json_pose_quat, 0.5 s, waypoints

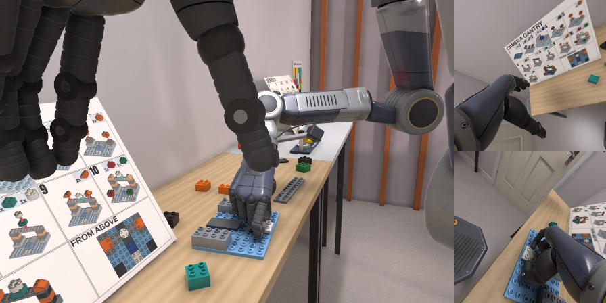R 326 -44 8, 0 0 -100, 14 99 0, 17, tips 17 23 107, 17 65 108, 7 45 63, -10 43 56, -22 41 51. L 349 311 259, 0 0 -100, -100 0 0, 96, tips 15 12 123, 21 -106 124, 4 -106 125, -13 -107 122, -28 -104 102. Base. Camera 276 452 296, 21 -94 -26, -98 -20 -5
{"right": {"position": [0.326, -0.044, 0.008], "rotation": [0.000, 0.069, 0.998, -0.002], "gripper": 0.017, "thumb": [0.017, 0.023, 0.107], "index": [0.017, 0.065, 0.108], "middle": [0.007, 0.045, 0.063], "ring": [-0.010, 0.043, 0.056], "little": [-0.022, 0.041, 0.051]}, "left": {"position": [0.349, 0.311, 0.259], "rotation": [0.001, 0.707, -0.707, 0.000], "gripper": 0.096, "thumb": [0.015, 0.012, 0.123], "index": [0.021, -0.106, 0.124], "middle": [0.004, -0.106, 0.125], "ring": [-0.013, -0.107, 0.122], "little": [-0.028, -0.104, 0.102]}, "base": [0.000, 0.000, 0.000]}

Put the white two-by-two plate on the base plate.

{"right": {"position": [0.322, -0.044, 0.007], "gripper": 0.001, "thumb": [0.016, 0.026, 0.105], "index": [0.019, 0.058, 0.104], "middle": [0.007, 0.044, 0.063], "ring": [-0.010, 0.042, 0.056]}, "base": [0.001, 0.000, 0.001]}
